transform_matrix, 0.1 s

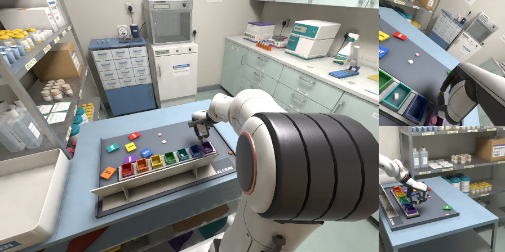R 568 -128 64, 1 -1 -100, 100 0 1, 3, tips 24 48 155, 25 82 157, 9 63 96, -14 59 86, -30 57 78. Base. Camera 21 127 632, 72 -27 -64, -34 -94 0
matrix: 0.004 1.000 0.014 0.568 1.000 -0.004 -0.008 -0.128 -0.008 0.014 -1.000 0.064; gripper: 0.003; thumb: 0.024 0.048 0.155; index: 0.025 0.082 0.157; middle: 0.009 0.063 0.096; ring: -0.014 0.059 0.086; little: -0.030 0.057 0.078
base: 0.000 0.000 0.000

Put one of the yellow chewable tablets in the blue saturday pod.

matrix: 0.000 1.000 -0.001 0.532 1.000 0.000 0.000 -0.098 0.000 -0.001 -1.000 0.065; gripper: 0.001; thumb: 0.025 0.051 0.153; index: 0.026 0.078 0.155; ring: -0.014 0.059 0.084; little: -0.030 0.057 0.077
